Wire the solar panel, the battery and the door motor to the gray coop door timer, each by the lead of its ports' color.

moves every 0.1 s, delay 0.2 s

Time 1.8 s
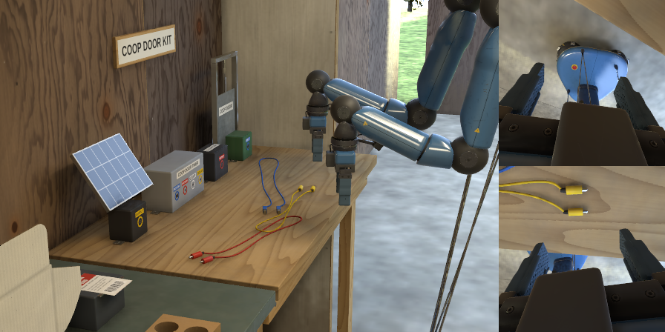C516 R549658827500600500505500600094e625621813 L557658722500600500505500600094e631624704

hold
B501500498
B505499493
R500500500 B511497487
B516495480
B520494474
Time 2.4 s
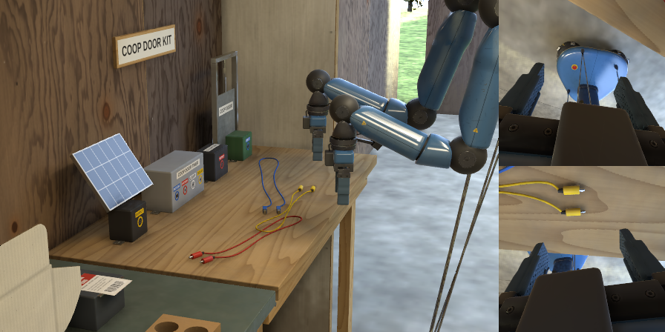C516 R549657830500600500507500600094e624621814 L555657724500600500507500600094e628624705

B524493469
B528492465
B531491460
B533490457
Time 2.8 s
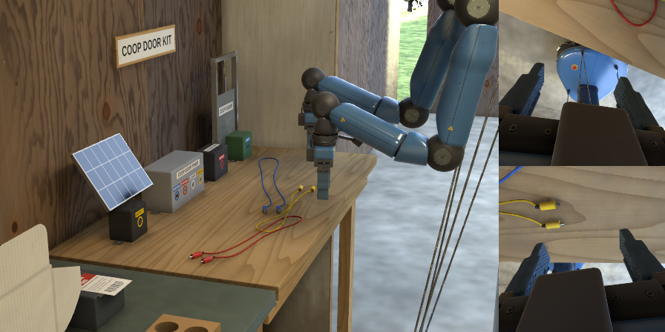C516 R546658845500600500516500599094e620621822 L542658739500600500516500599094e613624713

B534490455
B535490455
B535489454
B535489454
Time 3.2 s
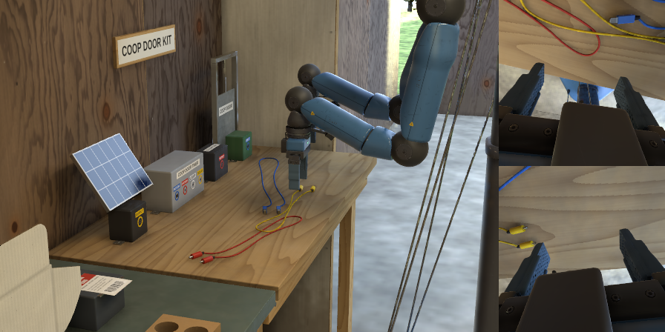C516 R545658866500600500530500596094e615621833 L526658762500600500530500595094e594624726

L501499500 B533490456
B531491459
B529491463
B526492467
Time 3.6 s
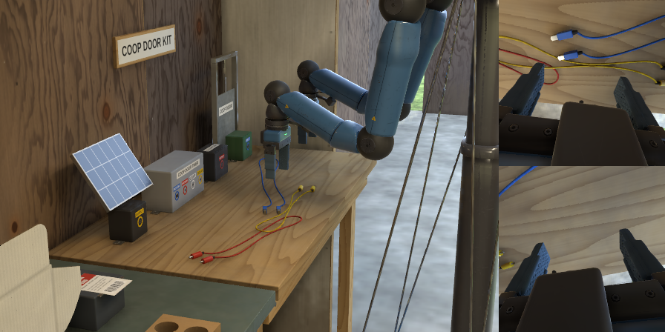C516 R547658888500600500542500591094e612621846 L514658787500600500542500591094e576624742

B522494472
B517496477
B512497483
B507498490
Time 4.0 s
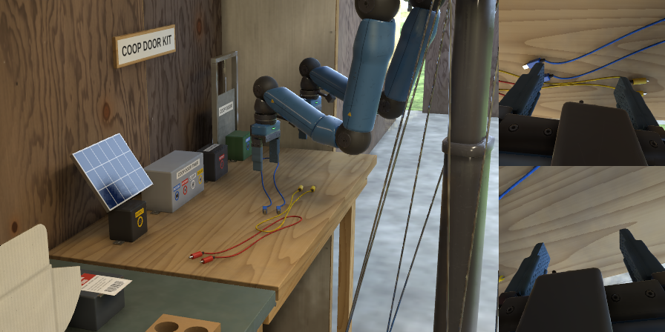C516 R550658902500600500550500586094e610621854 L508658804500600500550500586094e566624754

hold
hold
hold
hold
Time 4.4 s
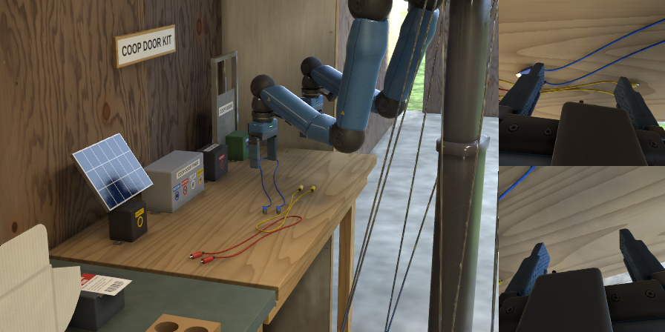C516 R551658904500600500552500586094e610621855 L508658807500600500552500585094e564624757

hold
L500500501500501500460
L503502503501506501460
L508504505503511501460
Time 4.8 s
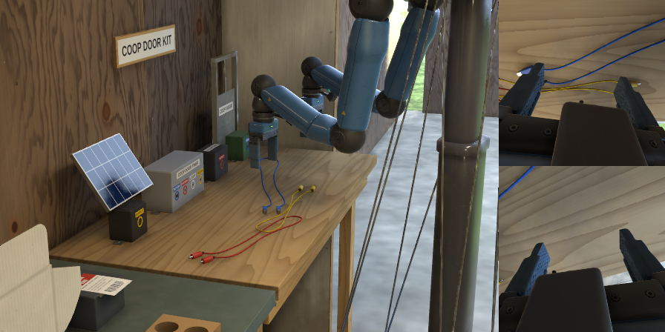C516 R551658904500600500552500586094e610621855 L508658807500600500552500585094e564624756

L513506508505518502460
L516508511506524503460
L517510512507526503468
L517510512507526503500
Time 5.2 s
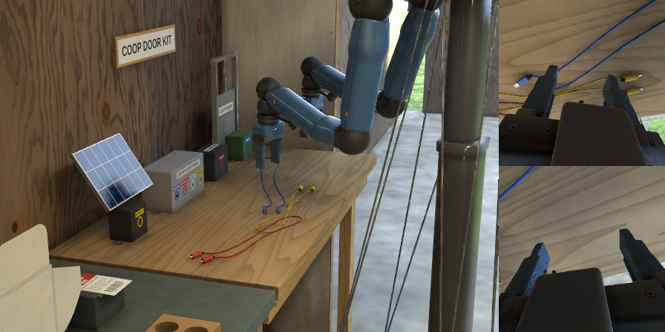C516 R551658904500600500552500586094e610621855 L513660811498600507573497568054e568625753

L517509513507526503500
L518509513507526503500
L519510512507526503500
L520511512507526503500
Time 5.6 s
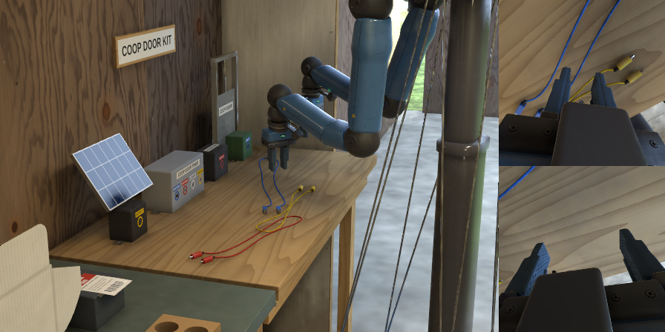C516 R551658904500600500552500586094e610621855 L521665816499598518594495533030e574625748

L524514515507527503500
L527517517506525503500
L525517515505520502500
L519513512504514501500
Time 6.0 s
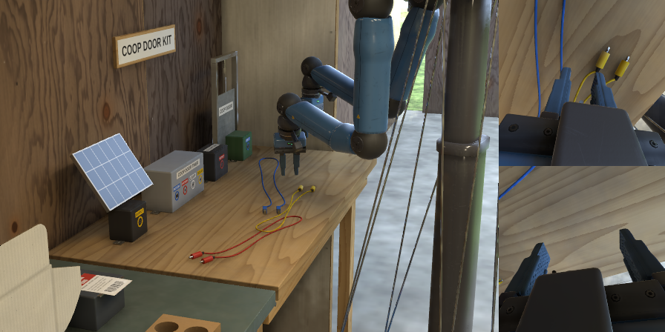C516 R551658904500600500552500586094e610621855 L531671823503596527600499494030e577625744

L511507506502507500500
L504502502
hold
hold
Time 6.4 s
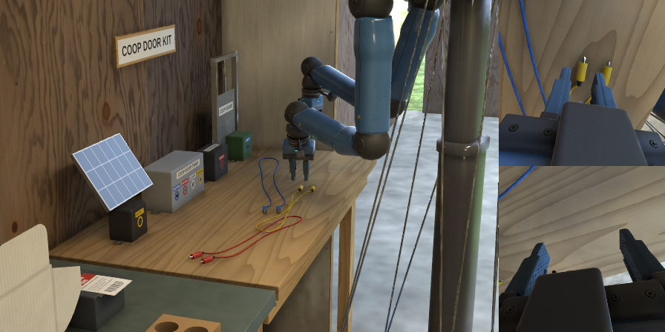C516 R551658904500600500552500586094e610621855 L536675826506595530598500480030e578625743

L500507499500501500500
L500513499500502500500
L500514499500502500500
L500512500
L500511500500501500500
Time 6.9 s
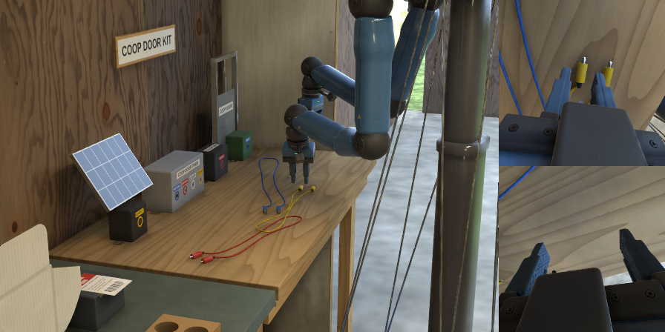C516 R551658904500600500552500586094e610621855 L536679826507595530598500478030e578625743

L500510500
hold
hold
L500500500500500501470
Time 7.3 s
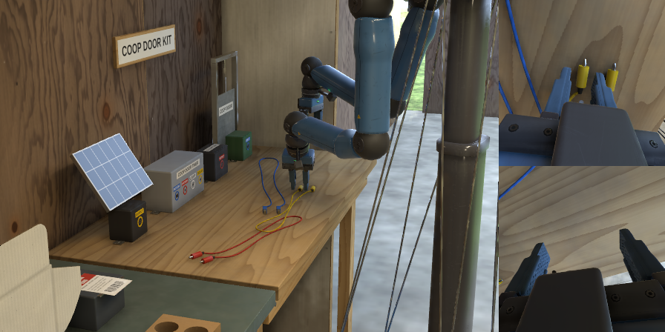C516 R551658904500600500552500586094e610621855 L536683826508595530597499477030e578625743

hold
hold
hold
hold
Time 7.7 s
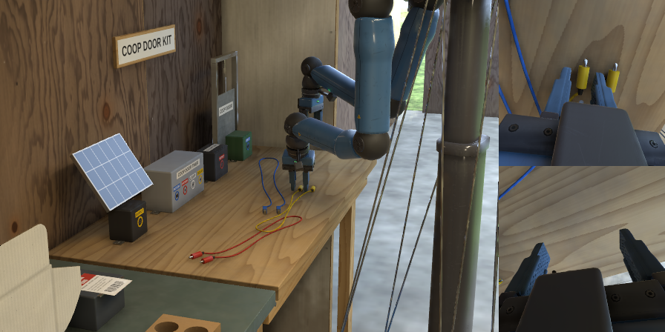C516 R551658904500600500552500586094e610621855 L536684826507595530597500477030e578625743

hold
hold
hold
L500488500500499500500
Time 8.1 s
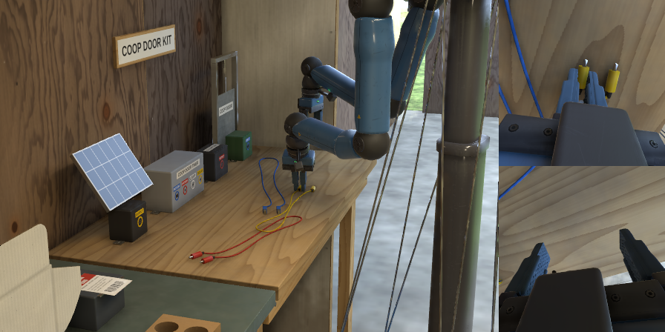C516 R551658904500600500552500586094e610621855 L536684826507595530597500477013e578625743

L496477500500497500500
L483473500500491499500
L469475501500484499500
L458483502500478500500
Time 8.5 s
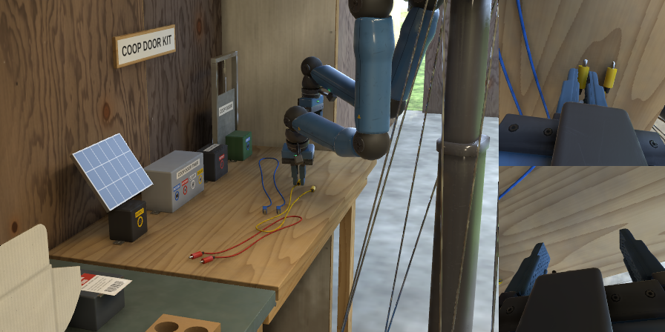C516 R551658904500600500552500586094e610621855 L533676826505595531599500484013e577625744

L452492503500474500500
L450495503500472500500
L450495502499472501500
L450495501499473501500
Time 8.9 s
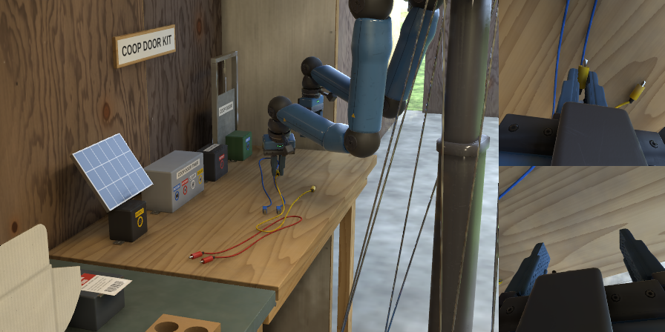C516 R551658904500600500552500586094e610621855 L513671827494595531598499522013e570625751

L451496501500473501500
L451496501500473501500
L453495501500474500500
L462496500500479500500
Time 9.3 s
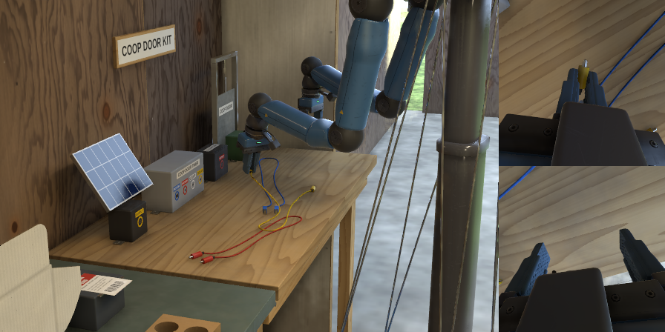C516 R551658904500600500552500586094e610621855 L491669828482595525580500560013e560623760

L473497500500485500500
L486498500500492501500
hold
L501499500500500500500
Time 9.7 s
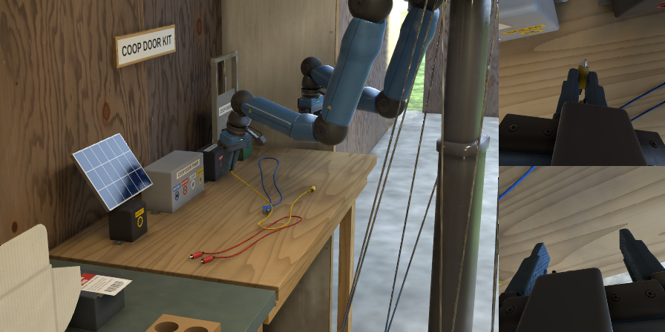C516 R551658904500600500552500586094e610621855 L478668829477595520564500577013e553620765

hold
L501500500
L500501499500499500500
L497502494500494500500
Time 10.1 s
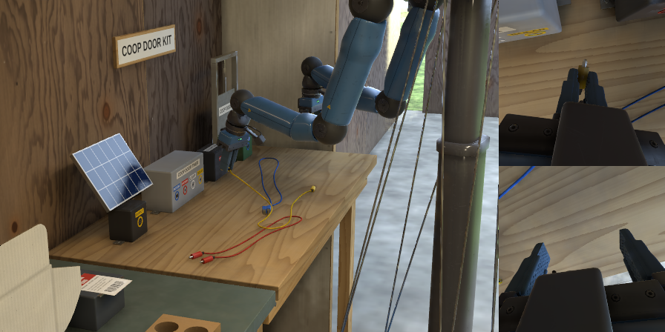C516 R551658904500600500552500586094e610621855 L478667828476595520564500577013e553620765

L494504488500488500500
L491506481500481500500
L489508478500478500500
L485511482500484501500
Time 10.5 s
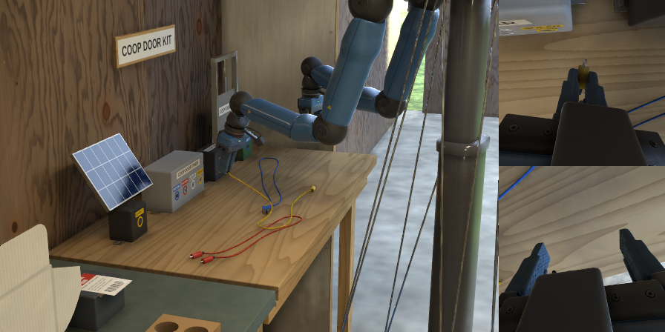C516 R551658904500600500552500586094e610621855 L476669824474595515549499587013e553621764

L482513490500491501500
L482509498500496500500
L484503503
L487500504
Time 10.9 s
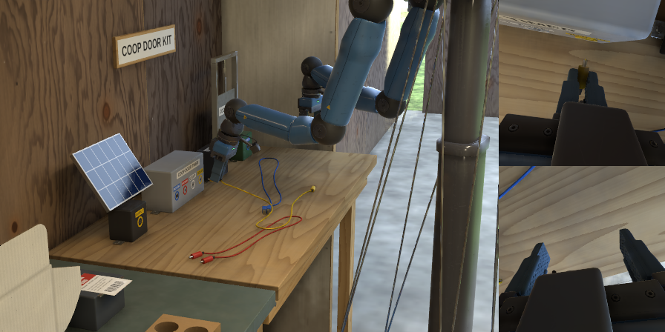C516 R551658904500600500552500586094e610621855 L468674819471595511533500594013e550620765

L490499503
L491499503
L491499503
L487499504
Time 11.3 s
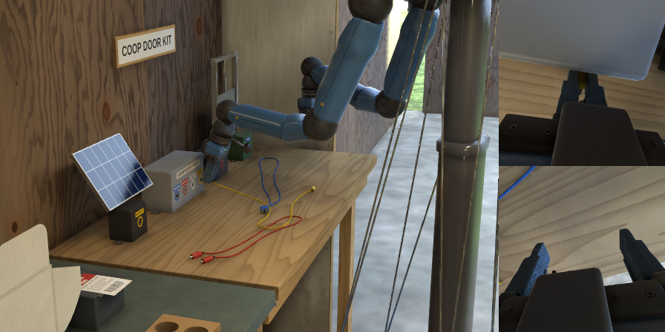C516 R551658904500600500552500586094e610621855 L464674820472595510534500594013e546618768

L486500505
hold
hold
L495500501
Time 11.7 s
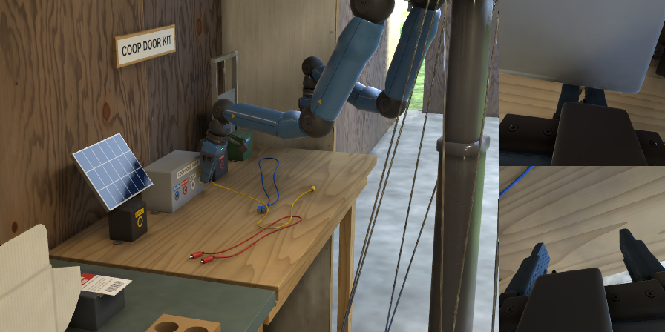C516 R551657904500600500552500586094e611621855 L462674821473596510533500594013e543616769

L499500500
L501500499
L503500499
L503500499
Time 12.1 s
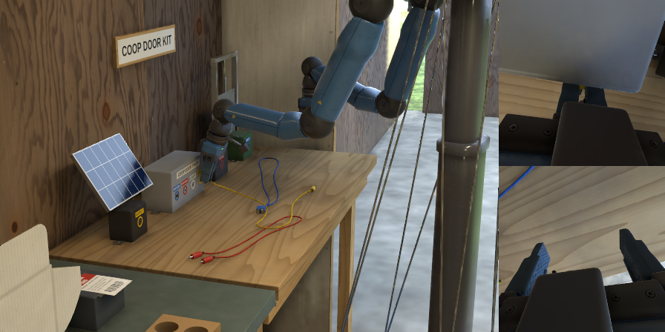C516 R551658904500600500552500586094e610621855 L462674821471595511534500594013e544617768

hold
L503500499
hold
L501499500500500500500
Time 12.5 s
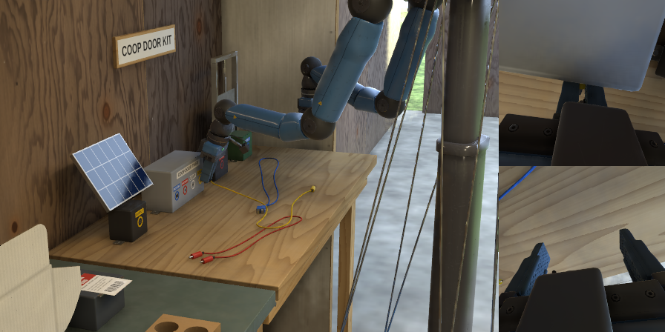C516 R551658904500600500552500586094e610621855 L462674821470595511533500594013e545617768

hold
hold
hold
L500499500
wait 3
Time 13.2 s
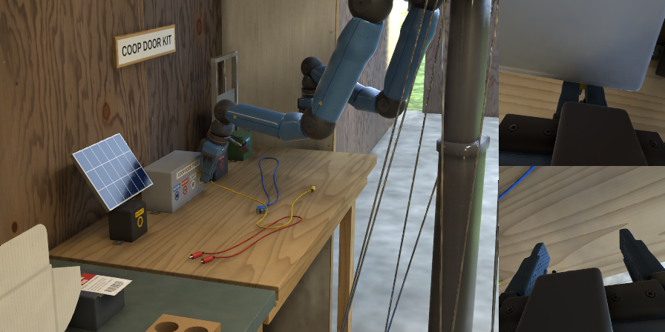C516 R551658904500600500552500586094e610621855 L462674821471595511533500594013e545617768

L501499500500500500518
L501500500
L502500499
L503500499
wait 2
